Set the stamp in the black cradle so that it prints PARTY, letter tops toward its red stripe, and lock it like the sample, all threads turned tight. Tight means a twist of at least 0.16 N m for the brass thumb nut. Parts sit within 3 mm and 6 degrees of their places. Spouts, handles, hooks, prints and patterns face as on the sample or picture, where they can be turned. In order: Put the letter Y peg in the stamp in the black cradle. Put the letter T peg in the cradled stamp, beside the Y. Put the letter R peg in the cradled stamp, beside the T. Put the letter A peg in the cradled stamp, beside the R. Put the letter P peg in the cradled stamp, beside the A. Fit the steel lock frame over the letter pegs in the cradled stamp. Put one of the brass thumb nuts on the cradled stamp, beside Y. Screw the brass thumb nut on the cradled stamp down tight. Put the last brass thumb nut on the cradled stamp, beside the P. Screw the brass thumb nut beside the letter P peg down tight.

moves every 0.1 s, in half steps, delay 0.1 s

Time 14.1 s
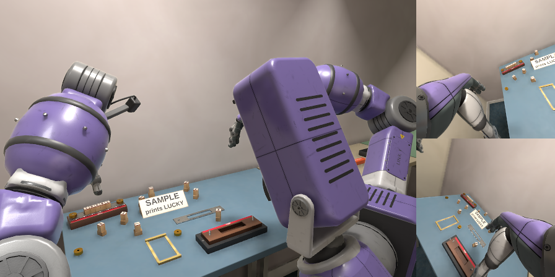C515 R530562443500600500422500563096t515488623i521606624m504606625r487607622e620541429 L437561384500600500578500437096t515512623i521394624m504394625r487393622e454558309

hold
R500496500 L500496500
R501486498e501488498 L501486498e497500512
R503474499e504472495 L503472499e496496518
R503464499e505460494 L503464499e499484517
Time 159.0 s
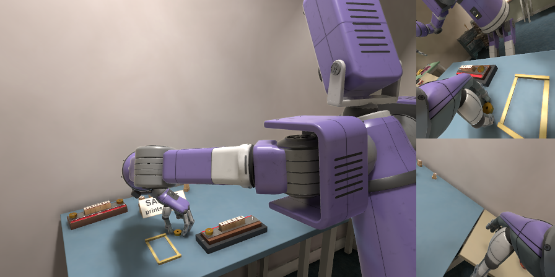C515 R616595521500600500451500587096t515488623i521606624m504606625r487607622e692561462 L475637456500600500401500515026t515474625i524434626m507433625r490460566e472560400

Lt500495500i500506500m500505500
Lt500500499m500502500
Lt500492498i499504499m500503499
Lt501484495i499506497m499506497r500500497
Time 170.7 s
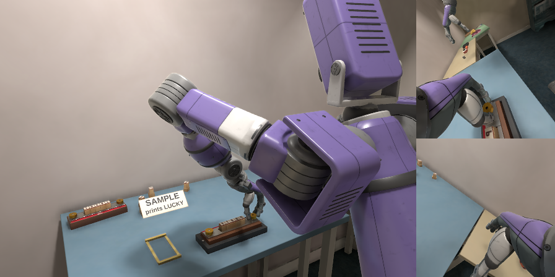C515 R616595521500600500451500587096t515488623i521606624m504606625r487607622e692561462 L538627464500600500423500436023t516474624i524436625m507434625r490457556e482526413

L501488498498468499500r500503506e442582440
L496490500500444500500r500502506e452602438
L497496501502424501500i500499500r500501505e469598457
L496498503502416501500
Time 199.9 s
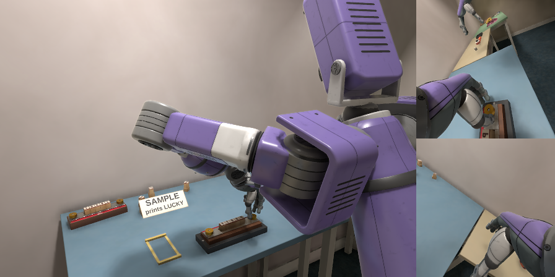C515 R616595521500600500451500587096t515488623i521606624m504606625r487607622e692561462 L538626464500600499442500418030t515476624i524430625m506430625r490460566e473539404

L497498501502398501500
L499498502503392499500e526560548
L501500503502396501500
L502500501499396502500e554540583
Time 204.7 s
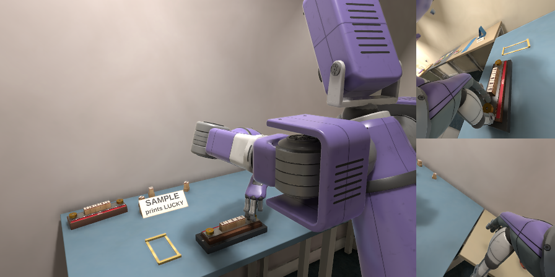C515 R616595521500600500451500587096t515488623i521606624m504606625r487607622e692561462 L537628464500600500540500592026t516475624i524434625m506434626r490456555e503556438

L500498500500494500500r500503506
L500490500500478500500m500498500r500502507
L500486500500456500500i500499500r500501506
L500492500500426500500r500501505e474508481
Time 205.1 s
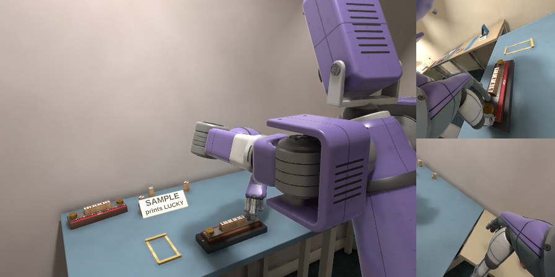C515 R616595521500600500451500587096t515488623i521606624m504606625r487607622e692561462 L538626464500600500529500596030t516476624i524431625m506430625r490459562e501556437

L498498499500404500500e461510471
L498500499501396498500
L500500500499396497500e445510452
L500500500498394499500
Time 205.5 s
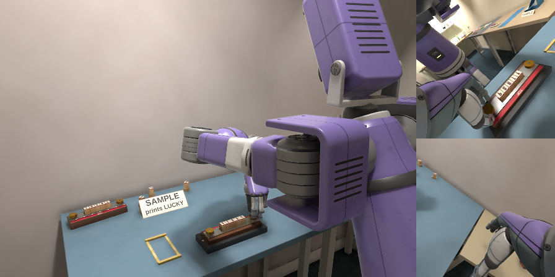C515 R616595521500600500451500587096t515488623i521606624m504606625r487607622e692561462 L537626464500600500459500591030t516476624i524431625m506430626r490460566e491558429

L500500500500394500500
L501500498501398498500e439498427
L498500499500394500500
L498500499500394500500e449484421
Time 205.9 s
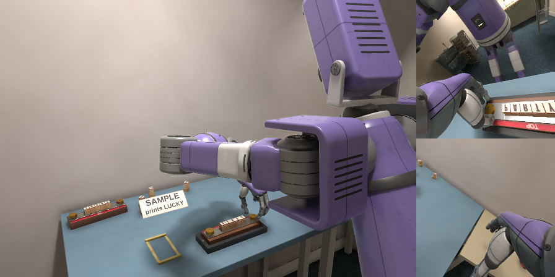C515 R616595521500600500451500587096t515488623i521606624m504606625r487607622e692561462 L538626464500600500410500543030t516476624i524431625m506430626r490460566e481559418

L501500498501402498500
L500500500503416499500e473466450
L500500500502422501500
L500500500500430500500e491454482
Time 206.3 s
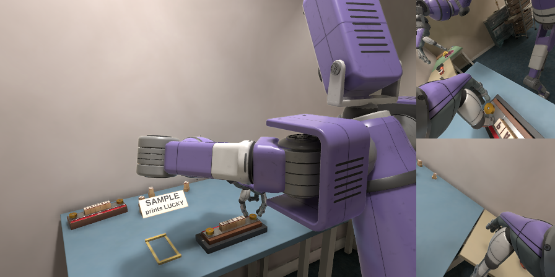C515 R616595521500600500451500587096t515488623i521606624m504606625r487607622e692561462 L537626464499600500407499464030t516476624i524431625m506430626r490460566e472551402

L501500498501436498500
L504498497500444500500
L503498499498444499500
L500502500498434499500
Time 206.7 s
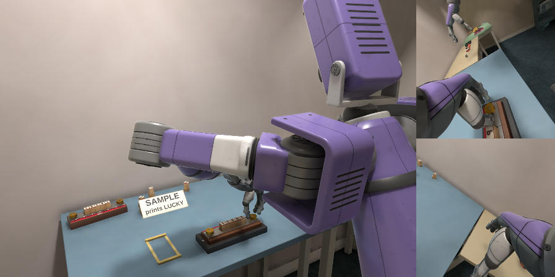C515 R616595521500600500451500587096t515488623i521606624m504606625r487607622e692561462 L538626463500600500433499426030t516476624i524431625m506430626r490460566e471549399

L499502502500420500500
L499498502502410501500e510556511
L499498502502400501500
L500500504502398501500e538550564
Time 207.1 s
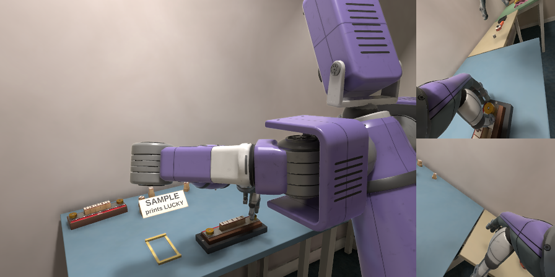C515 R616595521500600500451500587096t515488623i521606624m504606625r487607622e692561462 L537626463500600499489499401030t516476624i524431625m506430626r490460566e473562401

L501502503500394500500
L500502500499404502500e557546576
L501510498498432504500
L500514500499458502500t499497500i500504500m500505500
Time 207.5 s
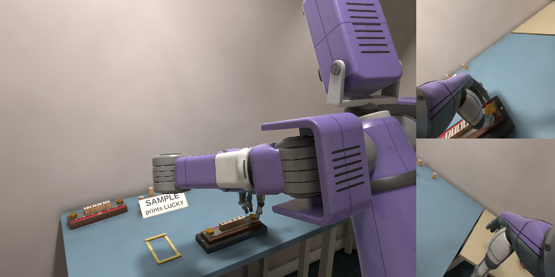C515 R616595521500600500451500587096t515488623i521606624m504606625r487607622e692561462 L538626464501600500559500419030t516476624i524431625m506430626r490460566e483572415

L500510500499482502500t499496500i500505500
L500504500i500505500m500506499
Lt500497500i500505500m500506499
L500502500500506500500t500502500i500505500m500505500
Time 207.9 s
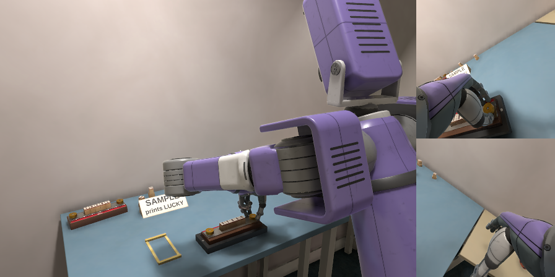C515 R616595521500600500451500587096t515488623i521606624m504606625r487607622e692561462 L537628464500600500568500427022t515473624i524436625m506436625r490460566e485574417

L500502500500520500500i500503500m500504500
L501502498500544500500t501497500i500501500m500499500
L501502498498576499500t501492499i499503499m500501499r500499498e451458448
L500500500498596499500t501491499r500500497
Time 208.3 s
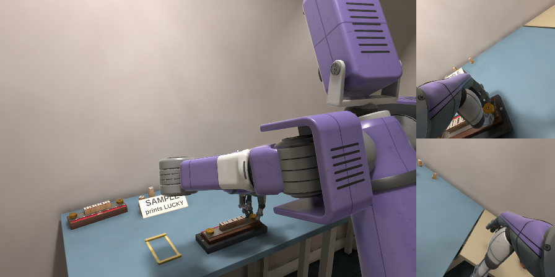C515 R616595521500600500451500587096t515488623i521606624m504606625r487607622e692561462 L537628464500600500555500416021t515474624i524438626m506439625r490460566e482572414

L500500500500604500500t500492498i499504498m500505498e453444431
L500500500501602498500t499491498i499505498r500500497
L499500497499598497500i499506498m500506497r500500497e479438466
L499500497501592498500
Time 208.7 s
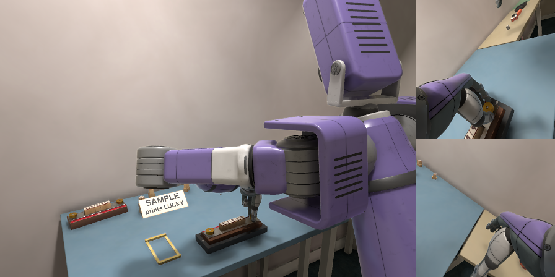C515 R616595521500600500451500587096t515488623i521606624m504606625r487607622e692561462 L538628464499600499474499404018t516471624i524438625m506438625r490460562e471556399

L500498500501572498500r500499497e502426514
L499498502499552497500e515424534
L499498502498542499500
L497498501500540500500t499495498i500503499m500504499r500499497
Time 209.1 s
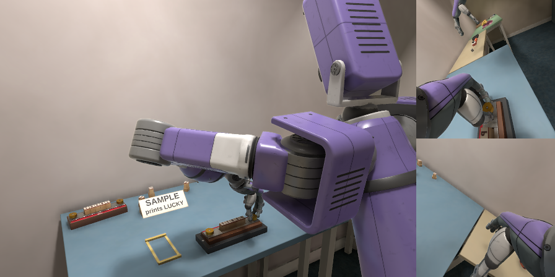C515 R616595521500600500451500587096t515488623i521606624m504606625r487607622e692561462 L538628463500600499430500429018t515471624i524438625m506438625r490459559e473541405

L496500503502540501500e502506505
L499500502502550501500r500499498e488560488
L501498498500562500500t499493498r500499499e489586486
L501498498498570499500t499491498i499504499m500504498
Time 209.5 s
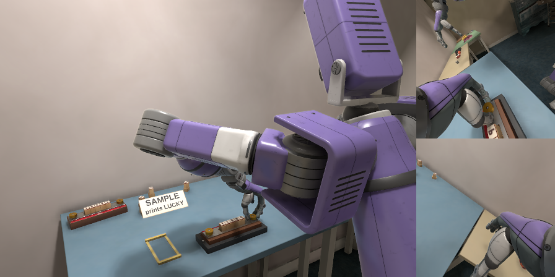C515 R616595521500600500451500587096t515488623i521606624m504606625r487607622e692561462 L537628464499600500412500452019t515472624i524438625m506438625r490458556e473545405

L500500500500582500500t499490498m500505498
L500500500501596498500i499505499
L500498500501606498500
L500498500500608500500e555510577
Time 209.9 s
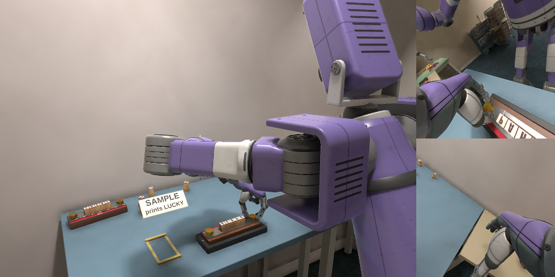C515 R616595521500600500451500587096t515488623i521606624m504606625r487607622e692561462 L537628464501600500402501521018t515471624i524438625m506437625r490457556e479559415

L500500500501606503500m500506497
L500498500501604503500e563494569
L500498500501608503500e566484566
L499500502501606503500e563478558
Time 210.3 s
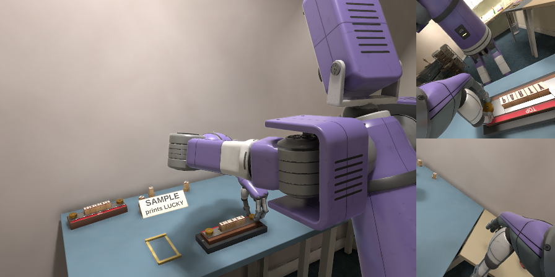C515 R616595521500600500451500587096t515488623i521606624m504606625r487607622e692561462 L538628464501600500447501585018t515471624i524438625m506438625r490457556e493558430

L499500502501606503500
L499498502501606503500t500492498i499504499m499505498e547480536
L497498501501582503500t500497499i500502499m500502499
L497498501501554503500t500501500i500499500m500499500
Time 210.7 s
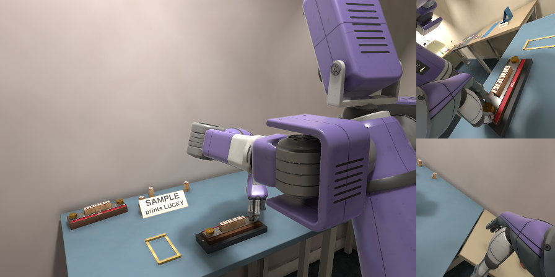C515 R616595521500600500451500587096t515488623i521606624m504606625r487607622e692561462 L538628464501600500515500599018t515471624i524438625m506438625r490457556e501555437

L497500501502530501500t500501500
Lt500501500i500498500m500498500
L500500500t500502500i500497500m500498500
Lt500504500i500495500m500495500
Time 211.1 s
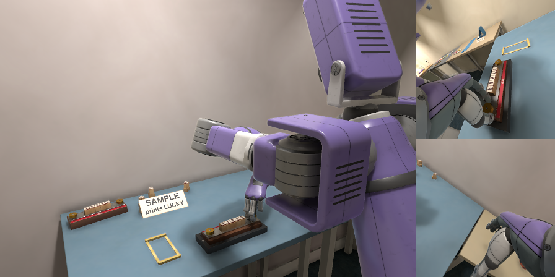C515 R616595521500600500451500587096t515488623i521606624m504606625r487607622e692561462 L537628464500600500540500591022t515473624i524437625m506436625r490457556e503554438

hold
Lt500501500i500496500r500502505
L500496500500494500500m500498500r500501505
L500488500500478500500m500499500r500501505
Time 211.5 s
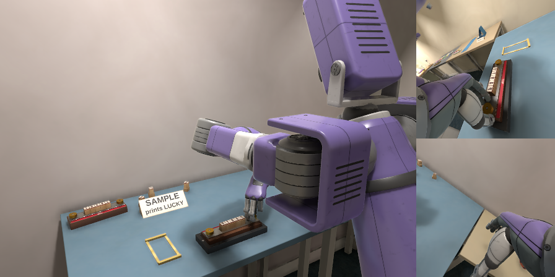C515 R616595521500600500451500587096t515488623i521606624m504606625r487607622e692561462 L538628464500600500540500592030t515476624i524431625m506431625r490458558e503554438

L500486500500456500500r500501505e486494491
L500492500500428500500e476502484
L500498500500408500500r500501504e464510474
L500500500498402499500
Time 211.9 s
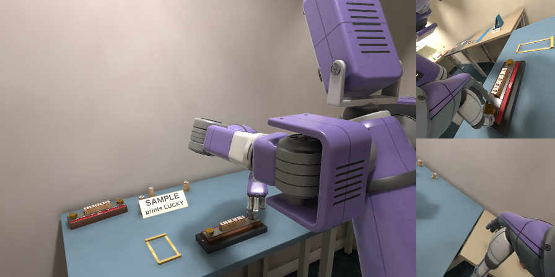C515 R616595521500600500451500587096t515488623i521606624m504606625r487607622e692561462 L538626464500600500499500600030t515476624i524430625m506431625r490460564e498554435

L498500499498398499500e446510455
L498500499501402498500
L500500500500402500500e440500439
L500500500500400500500
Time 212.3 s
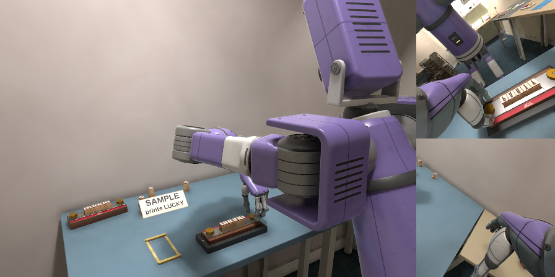C515 R616595521500600500451500587096t515488623i521606624m504606625r487607622e692561462 L537626464500600500437500577030t515476624i524430625m506431625r490460566e489556427

L500502500501410498500e447498433
L501510498501434498500
L501512498500460500500t500496500i500504500m500504500
L500510500500482500500i500505500
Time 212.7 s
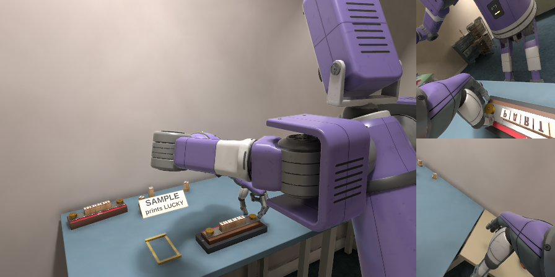C515 R616595521500600500451500587096t515488623i521606624m504606625r487607622e692561462 L538627464500600500402500520030t515476624i524430625m506431625r490460566e478556413

Lt500496500i500505500m500505500
Lt500496500i500505500m500505500
Lt500496500i500505500m500505500
Lt500501500i500503500m500499500
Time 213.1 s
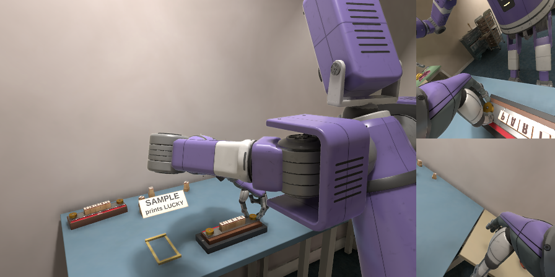C515 R616595521500600500451500587096t515488623i521606624m504606625r487607622e692561462 L538628464500600500401500515020t515471624i524436626m506436626r490460566e477556413

L500502500500506500500t500494498i499503498m500503498
L498502499500516500500t501485495i498507497m500507496r500500497
L500500500500522500500t501482495m499509497e510498516
L500500500500526500500t501486496m499507498r500500497
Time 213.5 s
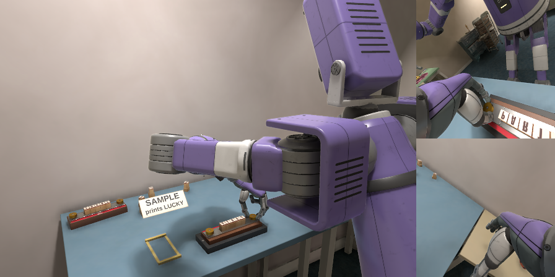C515 R616595521500600500451500587096t515488623i521606624m504606625r487607622e692561462 L538628464500600500403500523018t516470624i524437625m506436625r490460564e479557415

L500500500500526500500r500500497
L500500500500526500500t500487496
L500500500500526500500t499487496r500500497
L500500500500526500500
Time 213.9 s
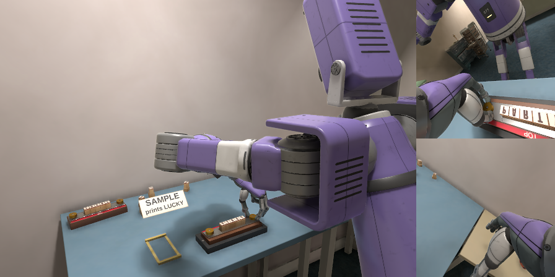C515 R616595521500600500451500587096t515488623i521606624m504606625r487607622e692561462 L538628464500600500409501542017t517469624i524437625m505437625r490460561e482558419

L500500500500526500500r500499497e515494520
L500500500500528500500
L502500501500526500500t498486496i499508498m501507497r500499498
L500500500500526500500t498483495i499509498m501508497r500499498
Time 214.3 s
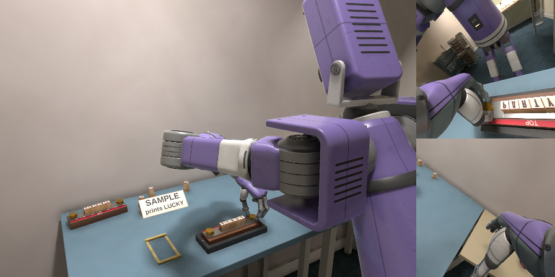C515 R616595521500600500451500587096t515488623i521606624m504606625r487607622e692561462 L538628464501600500419501559017t517469624i524437625m505437625r490459558e485557423

L500500500502528501500t498481494i499510497m500509496
L499500502501526503500t498480493m499510496r500499499
L500500500499526502500r500499499
L500500500500526500500i498510497m500510496
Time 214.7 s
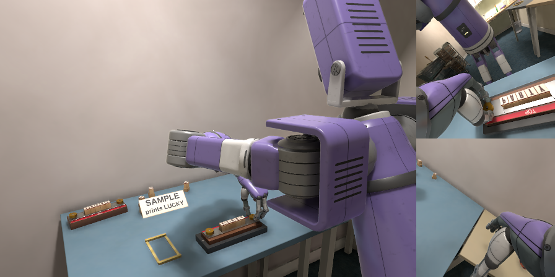C515 R616595521500600500451500587096t515488623i521606624m504606625r487607622e692561462 L538628464500600500431500572017t517469624i524438625m506437625r490458556e488558426

L500500500500526500500e517494517
L500500500500526500500
L500500500500528500500
L500500500500528500500
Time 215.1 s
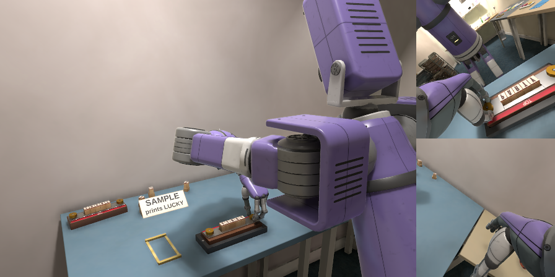C515 R616595521500600500451500587096t515488623i521606624m504606625r487607622e692561462 L538628464500600500449500586016t517469624i524437625m506437625r490457555e492557430

L500500500500522500500
L500500500500512500500t495481493m500509496
hold
hold
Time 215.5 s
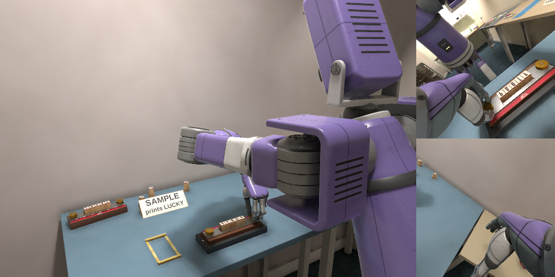C515 R616595521500600500451500587096t515488623i521606624m504606625r487607622e692561462 L538628464501600500460500592016t518469624i524437625m506438625r490457555e493557431

L499498502t496488496i499507498m500505498
Lt499498500i500501500m500501500
Lt500501500i500499500m500499500
Lt500501500i500499500m500499500
Lt499502500i500498500m500498500
